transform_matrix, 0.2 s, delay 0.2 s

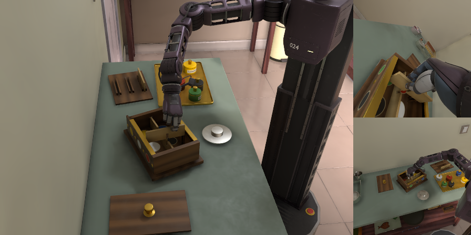R 598 -207 121, 18 -2 -98, 61 79 9, 1, tips 12 31 104, 20 44 106, 7 46 105, -8 30 54, -18 33 44. Base. Camera 1314 406 914, -60 -50 -62, -65 76 1
matrix: -0.771 0.611 0.178 0.598 0.618 0.786 -0.020 -0.207 -0.152 0.094 -0.984 0.121; gripper: 0.001; thumb: 0.012 0.031 0.104; index: 0.020 0.044 0.106; middle: 0.007 0.046 0.105; ring: -0.008 0.030 0.054; little: -0.018 0.033 0.044
base: 0.000 0.000 0.000

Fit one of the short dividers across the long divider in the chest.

matrix: -0.851 0.491 0.183 0.596 0.502 0.865 0.012 -0.209 -0.152 0.103 -0.983 0.119; gripper: 0.000; thumb: 0.015 0.054 0.095; index: 0.018 0.036 0.104; middle: 0.005 0.037 0.100; ring: -0.008 0.030 0.053
